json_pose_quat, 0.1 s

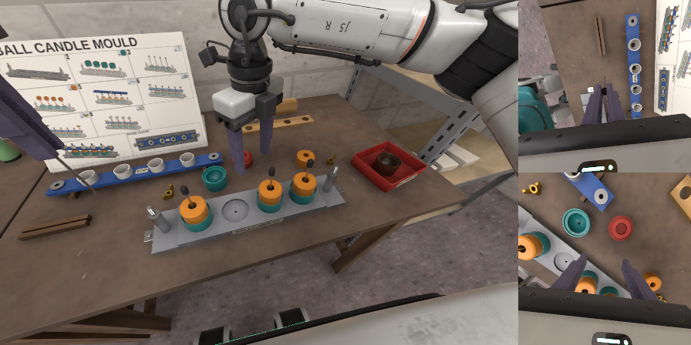R 451 -60 880, 0 0 -100, 61 -79 0, 74. L 408 250 999, -1 0 -100, 100 8 -1, 10. Base. Camera 148 -15 1170, 66 -13 -74, -19 -98 0
{"right": {"position": [0.451, -0.060, 0.880], "rotation": [0.000, 0.946, 0.323, 0.000], "gripper": 0.074}, "left": {"position": [0.408, 0.250, 0.999], "rotation": [0.003, -0.677, -0.736, 0.002], "gripper": 0.010}, "base": [0.000, 0.000, 0.000]}

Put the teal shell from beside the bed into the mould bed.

{"right": {"position": [0.456, -0.007, 0.872], "rotation": [0.000, 0.935, 0.356, 0.000]}, "left": {"position": [0.408, 0.251, 0.999], "rotation": [0.002, -0.677, -0.736, 0.002], "gripper": 0.000}}
